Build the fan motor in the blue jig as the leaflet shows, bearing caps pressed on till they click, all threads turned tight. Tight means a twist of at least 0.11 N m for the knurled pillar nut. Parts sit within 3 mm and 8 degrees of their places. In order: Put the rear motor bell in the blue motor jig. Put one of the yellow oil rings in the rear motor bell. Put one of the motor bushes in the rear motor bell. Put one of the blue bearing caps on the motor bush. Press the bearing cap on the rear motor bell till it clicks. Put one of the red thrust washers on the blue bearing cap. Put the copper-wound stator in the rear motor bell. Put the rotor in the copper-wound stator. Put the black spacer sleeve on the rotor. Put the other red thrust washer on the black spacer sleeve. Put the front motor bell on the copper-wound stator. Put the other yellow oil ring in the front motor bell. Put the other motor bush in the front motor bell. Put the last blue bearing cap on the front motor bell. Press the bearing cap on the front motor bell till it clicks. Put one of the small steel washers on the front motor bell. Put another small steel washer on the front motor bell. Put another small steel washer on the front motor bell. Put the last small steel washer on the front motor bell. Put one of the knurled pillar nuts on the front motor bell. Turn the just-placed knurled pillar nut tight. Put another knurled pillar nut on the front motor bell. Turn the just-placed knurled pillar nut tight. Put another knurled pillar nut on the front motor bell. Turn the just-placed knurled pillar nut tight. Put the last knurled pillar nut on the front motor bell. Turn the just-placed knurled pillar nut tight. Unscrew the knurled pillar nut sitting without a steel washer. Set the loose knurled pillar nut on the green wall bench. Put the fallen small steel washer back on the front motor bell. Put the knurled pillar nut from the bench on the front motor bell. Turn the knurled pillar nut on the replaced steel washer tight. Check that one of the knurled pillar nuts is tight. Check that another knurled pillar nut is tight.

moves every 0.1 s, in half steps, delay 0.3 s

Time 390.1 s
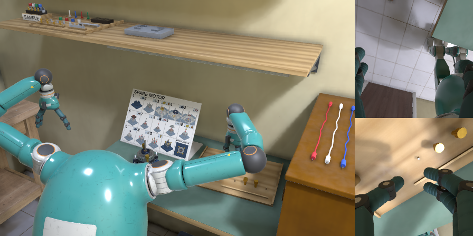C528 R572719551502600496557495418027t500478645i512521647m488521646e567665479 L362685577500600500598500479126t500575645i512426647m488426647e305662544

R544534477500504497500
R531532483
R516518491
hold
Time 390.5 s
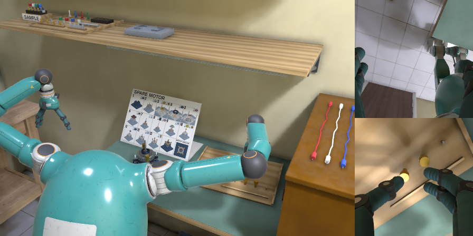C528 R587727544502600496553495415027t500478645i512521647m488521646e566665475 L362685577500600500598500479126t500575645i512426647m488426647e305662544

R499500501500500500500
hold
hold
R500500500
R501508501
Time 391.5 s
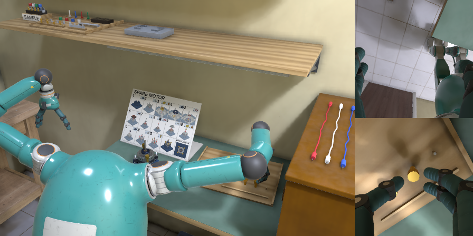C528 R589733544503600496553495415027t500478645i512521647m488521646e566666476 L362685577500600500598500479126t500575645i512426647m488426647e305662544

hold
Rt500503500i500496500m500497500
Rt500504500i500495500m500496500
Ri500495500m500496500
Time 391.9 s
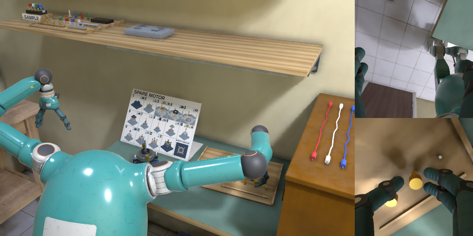C528 R589735544503600496553495415026t500478645i512521647m488521646e566666476 L362685577500600500598500479126t500575645i512426647m488426647e305662544

Rt500504500i500495500m500496500
Rt500504500i500495500m500496500
Rt500504500i500495500m500496500
Rt500504500i500495500m500496500
Rt500504500i500495500m500496500
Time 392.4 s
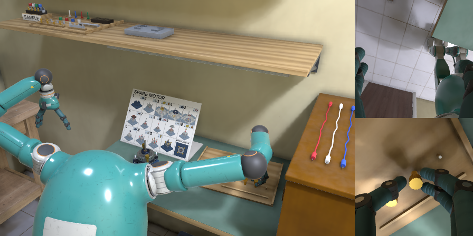C528 R589735544503600496553495415017t500483645i512515647m488516646e566666476 L362685577500600500598500479126t500575645i512426647m488426647e305662544

Rt500499500i500500499m500495500
Rt500502499i500497499m500498499
R500502500t500506498i500495498m500497498
hold
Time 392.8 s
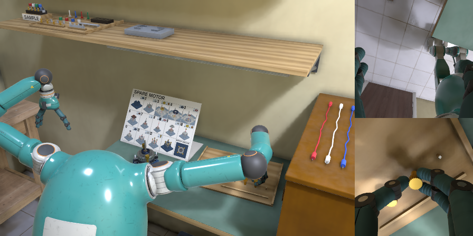C528 R589735544503600496553495415010t500485646i512512647m488513647e566666476 L362685577500600500598500479126t500575645i512426647m488426647e305662544

Rt500506498m500497499
Rm500496499
Ri500495498
hold
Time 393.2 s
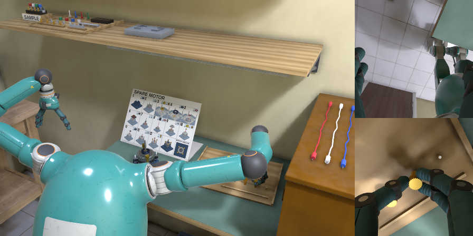C528 R589735544503600496553495415009t500486645i512511647m488513646e566666476 L362685577500600500598500479126t500575645i512426647m488426647e305662544

hold
R497476503500498500500t500506497
R488452508500492500500m500495498
R466438522500474500500
R441436536500456500500t500506498i500494498
R421436546500442500500
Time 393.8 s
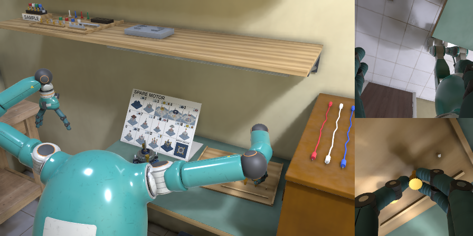C528 R587729545503600496557495418008t500486645i512511647m488512646e566665476 L362685577500600500598500479126t500575645i512426647m488426647e305662544

R409440548499434501500t500507498
R402444549499430501500t500508497i500494498m500494498
R398448548500428503500
R395452545500428503500
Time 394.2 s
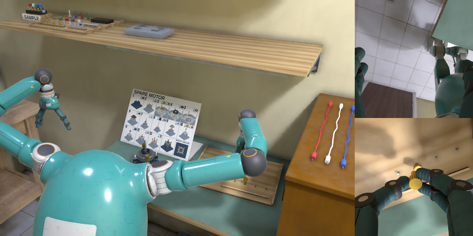C528 R572717553505600497583494445008t500486645i512511647m488512646e567665481 L362685577500600500598500479126t500575645i512426647m488426647e305662544

R394454540500428500500e497494566
R392456535500426500500
R389458532500426500500
R388464527499426501500
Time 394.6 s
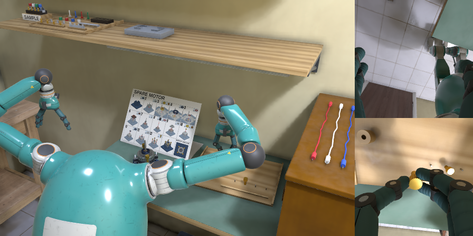C528 R546705564506600500600494504008t500487645i512511647m488512646e568666494 L362685577500600500598500479126t500575645i512426647m488426647e305662544

R385464524500424503500
R385466521500424503500e471482579
R381466517500422500500
R380468513500422500500
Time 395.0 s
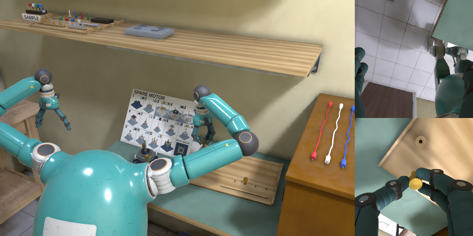C528 R522697569504600503582495557008t500487645i512511647m488512646e564663511 L362685577500600500598500479126t500575645i512426647m488426647e305662544

R382474508499424501500e450474576
R381478504499424501500e443466569
R378480498499422501500e436468567
R379488493500422500500e433466560
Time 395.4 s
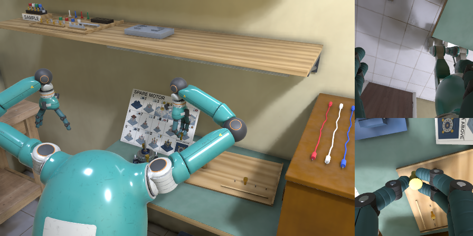C528 R499691572503600504543495590008t500487645i512511647m488512646e555658529 L362685577500600500598500479126t500575645i512426647m488426647e305662544

R379496490501422501500e427474559
R380508486500422503500e425488561
R390526485499428501500
R416544486500446500500
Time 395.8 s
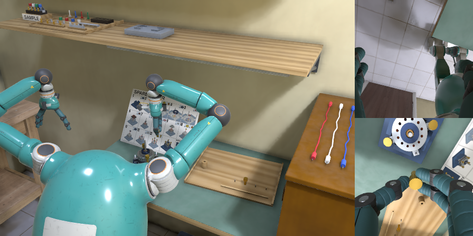C528 R473688570500600505485495599008t500487645i512511647m488512646e539651543 L362685577500600500598500479126t500575645i512426647m488426647e305662544

R448560490500466500500
R478560496500484503500
R494554500
R501548501500500500500e510520505
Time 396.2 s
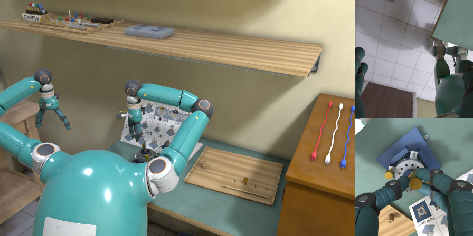C528 R453699567498600504445496583008t500487645i512511647m488512646e527654554 L362685577500600500598500479126t500575645i512426647m488426647e305662544

R501540501e505514503
R500524500
hold
R500498500501500501500
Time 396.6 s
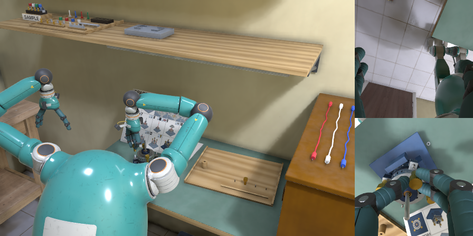C528 R453708567498600504444495583008t500487645i512511647m488512646e528659556 L362685577500600500598500479126t500575645i512426647m488426647e305662544

hold
R500500500
R500504500
R500508500
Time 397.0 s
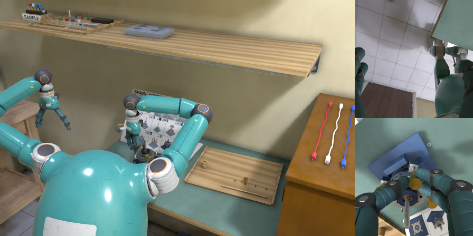C528 R453709567497600504444495583008t500487645i512511647m488512646e528660556 L362685577500600500598500479126t500575645i512426647m488426647e305663544

R500510500
R499510499
R500510500
R500512500
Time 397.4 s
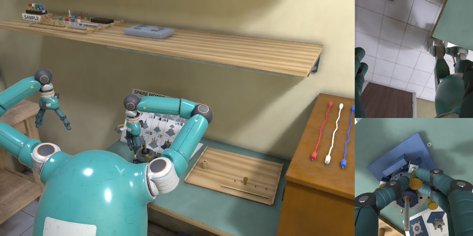C528 R453710567497600504444495583008t500487645i512511647m488512646e528661556 L362685577500600500598500479126t500575645i512426647m488426647e305663544

R501512499
R500510500
R500510500
R500510500
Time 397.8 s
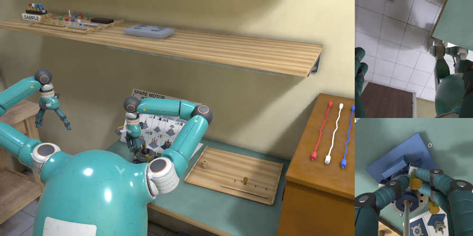C528 R453712567497600504444495583008t500487645i512511647m488512646e528662557 L362685577500600500598500479126t500575645i512426647m488426647e305663544

hold
R500500500
hold
R500500500
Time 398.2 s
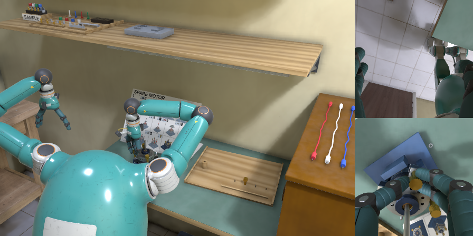C528 R453714567497600504444495583008t500487645i512510647m488512646e529663557 L362685577500600500598500479126t500575645i512426647m488426647e305663544

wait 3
R494500500504544483500t500509496i500493497m500493497
R492500499512586468500t500511495i500491496m500491496
R489502499519602464500e410440513
R490502501526604469500t500512495i500492497e413442505
R493500501529602485500
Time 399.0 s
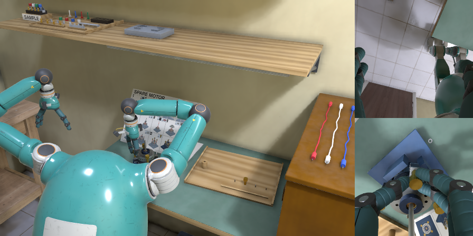C528 R453714567511599506471497596007t500487645i512510646m488512646e521658559 L362685577500600500598500479126t500575645i512426647m488426647e305663544

R496500501530600500500
R499500501532598509500m500489495
R499498501532598509500e494470484
R499498501532598509500
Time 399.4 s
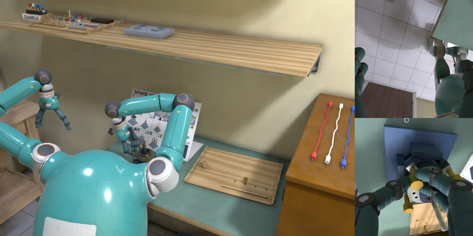C528 R452714567529595508544479588007t500488644i512510646m488514647e509649559 L362685577500600500598500479126t500575645i512426647m488426647e305663544

R499498501532600509500
R500498503532598509500t500509497m500487495e493470483
R501498501532598509500
R500498500532598509500
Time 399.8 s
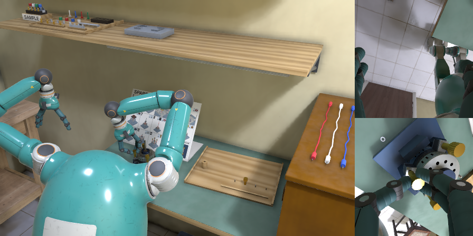C528 R452714568529595508591470529007t500489644i512510647m488514647e507643556 L362685577500600500598500479126t500575645i512426647m488426647e305663544

R500500500531598510500e498488491
R500500500532598509500
R500498500532598509500e497496497
R497500500532598509500e499502501
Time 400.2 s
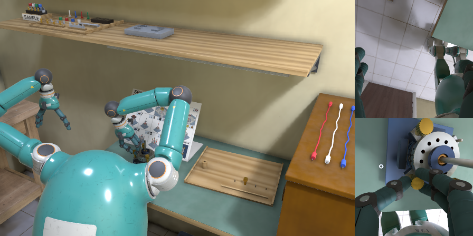C528 R452714568529595508586478454006t500488645i512510647m488513646e506638553 L362685577500600500598500479126t500575645i512426647m488426647e305663544

R499500501531598510500t500511495m500490497e501506504
R499500501531598510500e500500500
R499500501532600509500e501502501
R499500501532598509500e500500500
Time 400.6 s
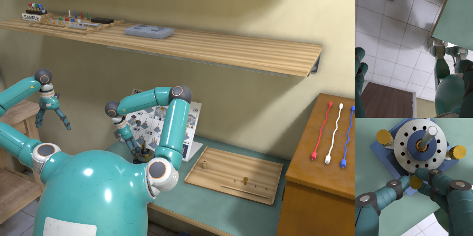C528 R453714568529595508533498405007t500487645i512509647m488512645e506638553 L362685577500600500598500479126t500575645i512426647m488426647e305663544

R499500501532598509500e501502501
R499500501532598509500e500500500
R499500501531592508500
R499500501521558506500t500513494i500495498m500492497
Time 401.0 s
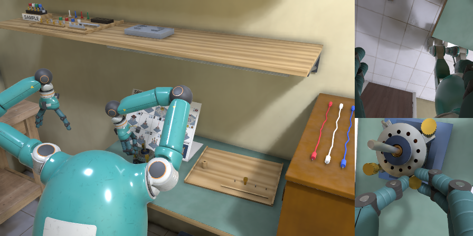C528 R453714568529595508452521415007t500486646i512508646m488512645e506638553 L362685577500600500598500479126t500575645i512426647m488426647e305663544

hold
hold
hold
Ri500496499
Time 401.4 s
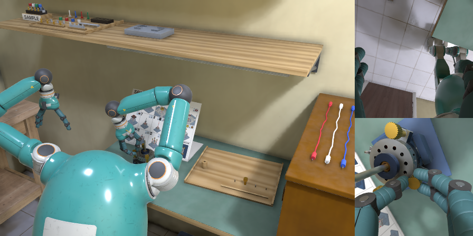C528 R453714567529595508425528440007t500486646i512508645m488511646e506636551 L362685577500600500598500479126t500575645i512426647m488426647e305663544

Rt500506498i500498500m500496499
R498500504499492499500t500499500i500501500m500501500
R498500504485452495500t500498500i500502500m500502500
R498502504472410490500t500498500i500503500m500503500
R498502504467390489500t500497500i500503500m500504500
R497502503464386489500t500494499i500509500m500508500
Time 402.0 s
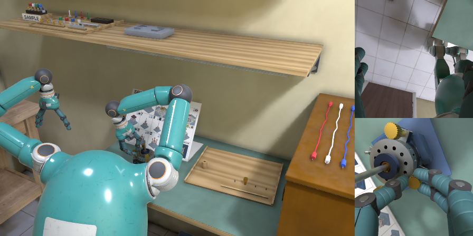C528 R453713567529595508429527435010t500484646i512509646m488512646e506638552 L362685577500600500598500479126t500575645i512426647m488426647e305663544

R499502501464386489500i500510500e506530519
R497502500464386489500i500509500
R499500499464386489500i500504501m500502501
R499502499464386489500
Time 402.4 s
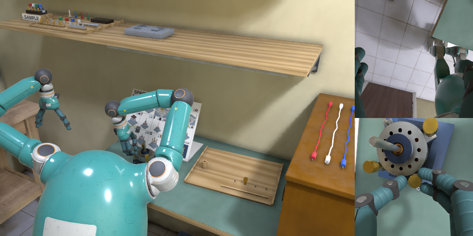C528 R452714568529595508512505401023t500479646i512518646m488519646e508645557 L362685577500600500598500479126t500575645i512426647m488426647e305663544

R499502499464388489500i500499500e502528514
R500500497464388489500i500499500
R500500497465388491500e501504501
R499500499465386491500
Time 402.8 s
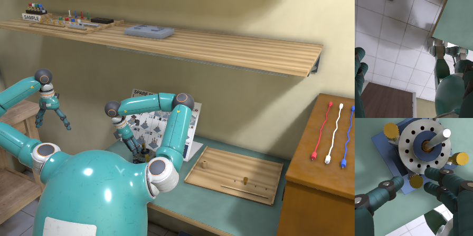C528 R452714568529595508582479446028t500477645i512522647m488522647e509652561 L362685577500600500598500479126t500575645i512426647m488426647e305663544

R500500497467388489500e500500500
R501502499464386489500t500504500i500496500m500496500e499498499
R501498499464388489500i500495500m500495500e501504501
R501500499464388489500t500504500i500495500m500495500e501498499
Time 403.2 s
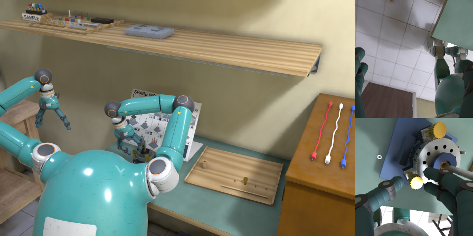C528 R452714567529595508590470531028t500477645i512522647m488522647e509653561 L362685577500600500598500479126t500575645i512426647m488426647e305663544

R501500499464386489500t500504500i500495500m500495500
R501500499464386489500t500504500i500495500m500495500e503502500
R503500500464386489500t500504500i500495500m500495500e501498499
R501498501468396491500t500504500i500495500m500495500
